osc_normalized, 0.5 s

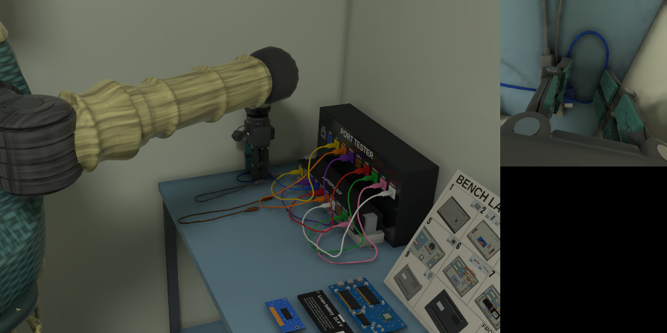R 943 -83 26, 0 0 -100, 61 79 0, 42. Base. Camera -470 -927 862, 76 47 -45, 53 -85 2

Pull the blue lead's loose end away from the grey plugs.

[-0.073, -0.023, 0.045, 0.053, 0.077, 0.051, 0.53, 0.000, 0.000, 0.000]
